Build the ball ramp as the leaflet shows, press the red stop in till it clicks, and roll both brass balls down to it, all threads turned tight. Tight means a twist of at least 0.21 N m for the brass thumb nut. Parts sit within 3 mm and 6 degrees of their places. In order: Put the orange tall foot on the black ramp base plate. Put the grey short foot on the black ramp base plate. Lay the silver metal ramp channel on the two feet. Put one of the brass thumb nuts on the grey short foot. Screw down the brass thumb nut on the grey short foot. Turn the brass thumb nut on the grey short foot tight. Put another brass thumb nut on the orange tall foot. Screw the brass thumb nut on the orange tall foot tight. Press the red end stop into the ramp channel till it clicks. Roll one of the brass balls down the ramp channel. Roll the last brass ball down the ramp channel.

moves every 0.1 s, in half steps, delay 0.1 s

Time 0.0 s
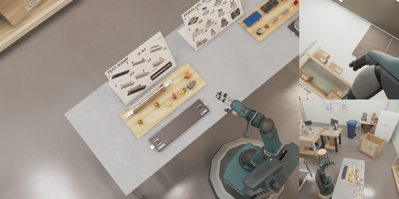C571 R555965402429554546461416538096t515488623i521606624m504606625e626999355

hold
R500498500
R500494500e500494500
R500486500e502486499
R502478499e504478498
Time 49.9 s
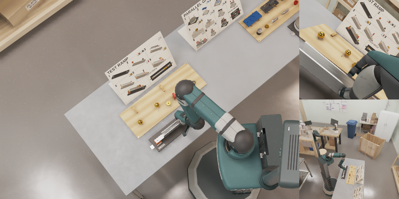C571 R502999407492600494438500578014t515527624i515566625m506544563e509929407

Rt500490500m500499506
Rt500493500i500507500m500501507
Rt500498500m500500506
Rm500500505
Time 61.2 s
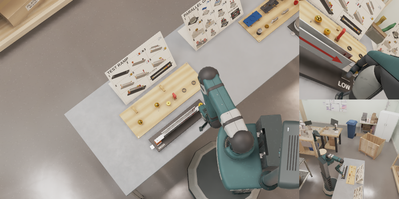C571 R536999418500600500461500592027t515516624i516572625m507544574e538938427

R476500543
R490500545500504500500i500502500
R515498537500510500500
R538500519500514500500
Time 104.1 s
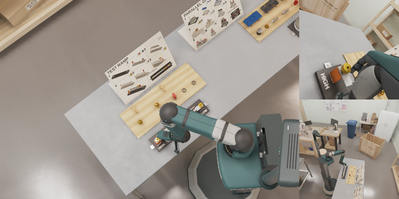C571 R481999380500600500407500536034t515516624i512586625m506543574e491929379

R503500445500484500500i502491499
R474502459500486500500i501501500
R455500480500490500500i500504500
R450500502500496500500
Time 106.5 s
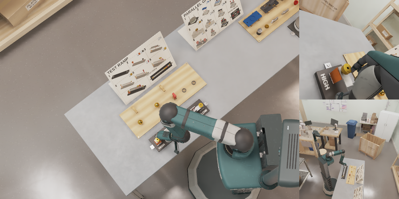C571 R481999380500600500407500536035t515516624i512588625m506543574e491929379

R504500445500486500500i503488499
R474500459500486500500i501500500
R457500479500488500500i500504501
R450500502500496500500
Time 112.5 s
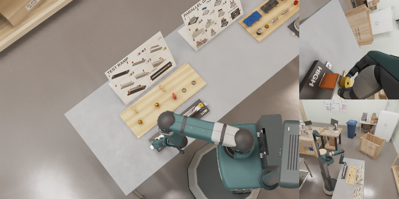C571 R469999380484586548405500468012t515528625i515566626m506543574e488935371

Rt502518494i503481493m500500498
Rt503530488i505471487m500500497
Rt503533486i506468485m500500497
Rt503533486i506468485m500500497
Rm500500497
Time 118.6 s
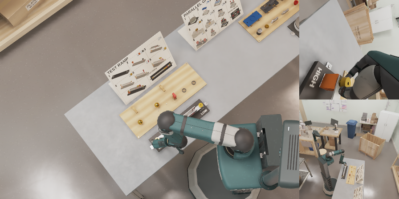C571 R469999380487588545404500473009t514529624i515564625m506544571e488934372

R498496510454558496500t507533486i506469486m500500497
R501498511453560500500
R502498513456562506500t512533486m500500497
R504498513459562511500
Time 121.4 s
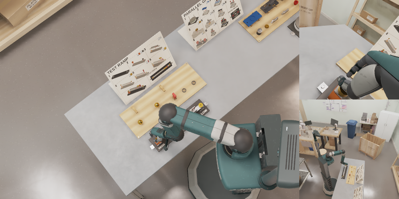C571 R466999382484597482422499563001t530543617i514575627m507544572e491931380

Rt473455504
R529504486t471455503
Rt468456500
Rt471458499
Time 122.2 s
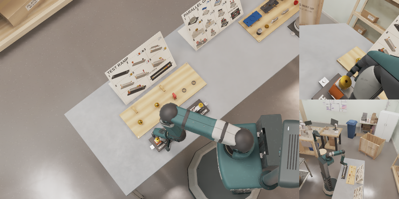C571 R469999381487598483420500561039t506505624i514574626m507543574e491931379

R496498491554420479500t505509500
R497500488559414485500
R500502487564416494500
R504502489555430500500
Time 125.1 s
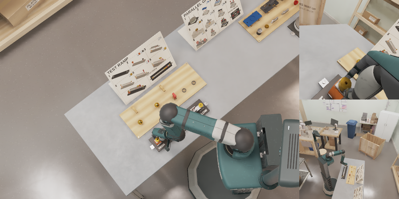C571 R469999381487598483420500560006t504531622i516561626m507544564e491931379

R499500498500500500500t524531487
hold
Rt525532486i507465483
R501500497
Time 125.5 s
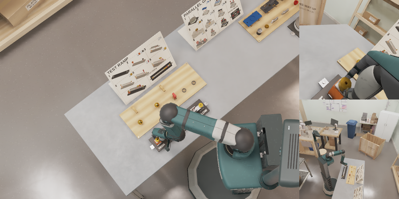C571 R469999381487598483420499560007t504531622i516561626m507545563e491931379

Rt515525492i504473489
R503500496t507509498i501490497
Rt500499500i499501500
R503500496t500496500i499503499
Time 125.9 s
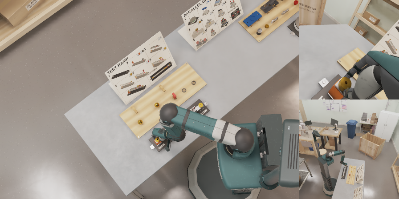C571 R469999381487598483420499560007t504532622i517562627m507545563e491931379

Rt501494500i499504499
R503500501499502498500t508483501i500515498m500499505
Rt509485502i499517498m500499506
Rt509491502i500512499m499501507
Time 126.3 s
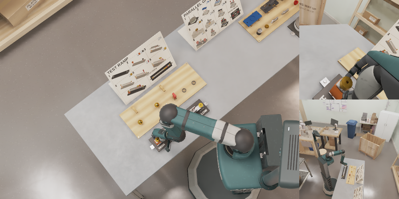C571 R469999380487598483420500560018t505524623i515570626m507544563e491931379

Ri500502500m499500506
Rt503501500i500497500m500500505
Ri500497501m500499504
hold
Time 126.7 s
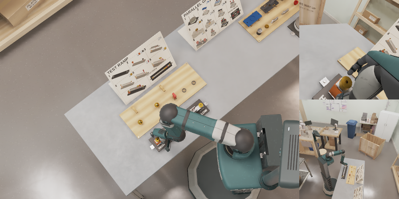C571 R469999381487598483420500560032t514515624i515580625m506544572e491931379

R500498500t501500500i500499500
hold
R500494500
R501472502
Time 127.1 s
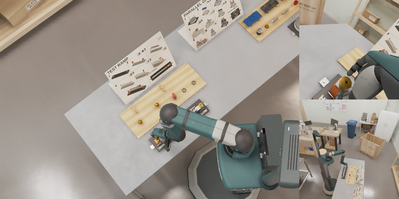C571 R469999381487598483420500561030t515516624i515578625m506543574e491930379

R503448507
R512442534504504498500
R525452566507508497500
R532472591508512494500
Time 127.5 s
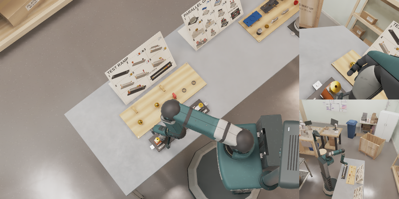C571 R471999386487598485422500562030t515516624i515578625m506543574e493922381

R537490604510514493500
R540498612510514493500
R543500613509514491500
R543500613509512491500
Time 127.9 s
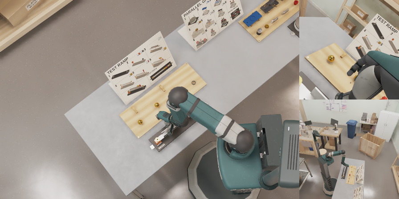C571 R478999407491599492428499569030t515516624i515578625m506543574e502917395

R544500614509512491500
R545500616509510491500
R544500614508508489500
R543500608508508489500
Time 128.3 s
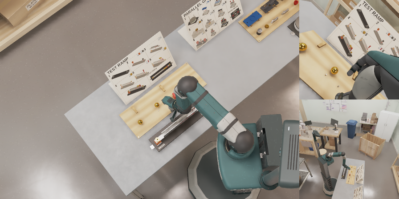C571 R487999431497600499434499575030t515516624i515578625m506543574e512916407

R538502597506506490500
R530510577505504493500
R521518554505502496500
R514514529
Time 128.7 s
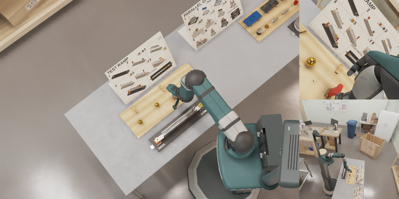C571 R494999449503600503437500577030t515516624i515578625m506543574e521918415

R507506510
R503500501500500500500
hold
hold
R500520500t500505500i500496500
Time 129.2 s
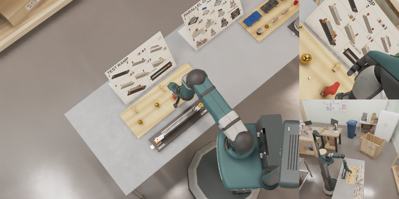C571 R495999451504600503437500578030t515516624i515578625m506543574e523920417

R500538500
R500544500i500496500
R501538502t500504500i500496500
R501530502i500496500
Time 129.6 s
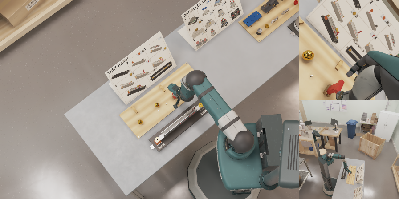C571 R495999451504600503437500578024t515520624i515574625m506543574e522926418

R500522500t500503500i500496500
R500512500t500504500i500496500
R500504500500502500500i500496500
Rt500504500i500496500
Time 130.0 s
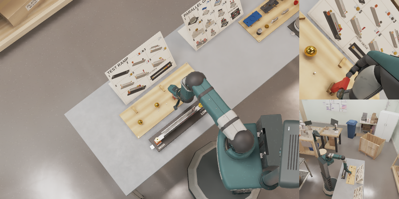C571 R495999451504600503437500578019t515523624i515570625m506543574e522931418

R502498499500500500500t500504500i500496500
Rt500503499i500497499
R500500500t501510497i501490497m500500498
Rt501517495i502482495m500500497
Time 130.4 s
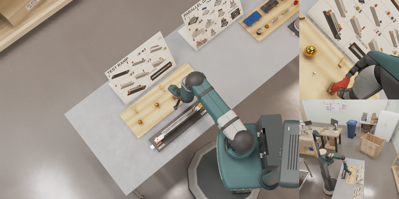C571 R495999451504600503437500578015t515526624i515568626m506543574e522931418

Rt502520494i503481494m500500497
R500496500i503481494m500500497
R500474500i503481494m500500497
R500448500m500500497
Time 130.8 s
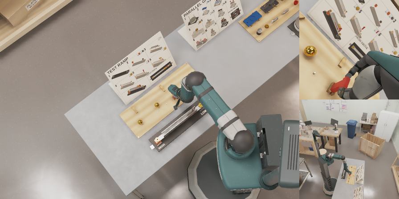C571 R495999452504600503437500578013t515527624i516566625m506544571e522930418

R500418500m500500497
R505400496
R527404474505500502500m500500497
R553424448511500504500
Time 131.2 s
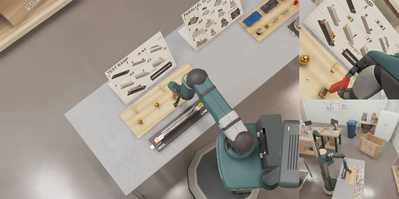C571 R495999451504600504437500578013t515527624i516566625m506544567e524915416

R575458426516500506500m500500497
R589486413518500505500
R593502411518502505500
R586506416518502505500m500501499
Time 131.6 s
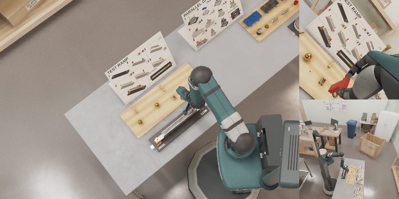C571 R509999438500599514437489577013t515527624i516566625m506544564e527907415

R572512432515502504500
R553516448510502502500
R529512473505502502500
R513506489
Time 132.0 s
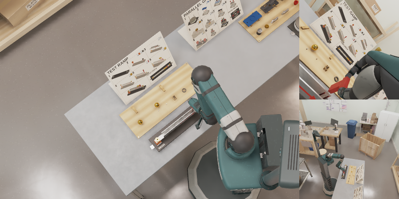C571 R524999424498597524439479577013t515527624i516566625m506545563e529918420

hold
hold
R503508501503500501500
R504514498504500500500
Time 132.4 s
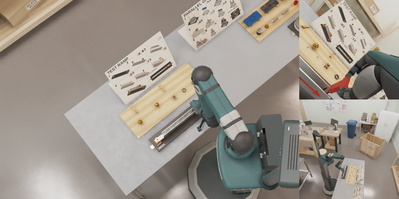C571 R526999423498597525440478577013t515527624i516566625m506545563e529920421

R505514496504500500500
R505508496502500499500
R499504503493500495500
R494502510484500490500
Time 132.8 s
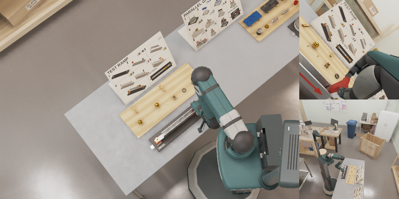C571 R526999422497596528440476576013t515527624i516566625m506545563e529925422

R490500516478498486500
R488500517478498486500
R492498511484500490500
hold
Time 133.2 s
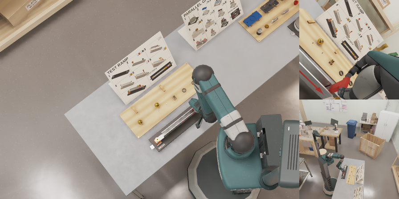C571 R525999425505599515437492577014t515527624i516566625m506545563e530915420

hold
R500500500500500500500
hold
R500502500
R500504500
R500506500
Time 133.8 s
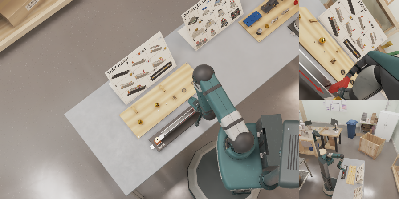C571 R525999425507599512437495578014t515527624i516566625m506545563e530913419

R500508500
hold
R500502500
hold
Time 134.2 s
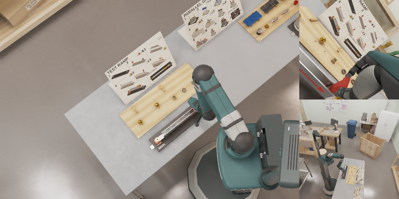C571 R525999425507599512437495578014t515527624i516566625m506545563e530914420

hold
hold
hold
R501510502497502499500t503528490i504472489
R501520506495504498500t504531488i505470487
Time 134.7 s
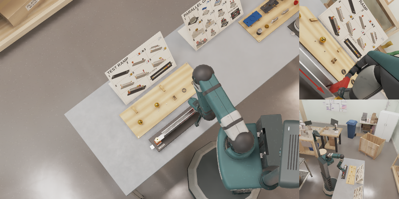C571 R525999425507599512437495578014t515527624i516566625m506545563e530915420

R501526506t504532488i505469487
R502528504
R503526501
R501522502
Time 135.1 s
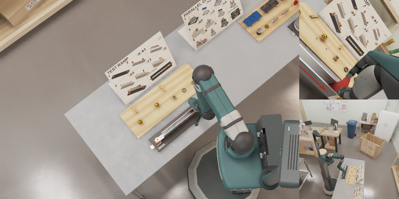C571 R525999426508599509439498579013t515527624i515565625m506545563e530919421

R501518502
R500516500
R500514500
R500516500
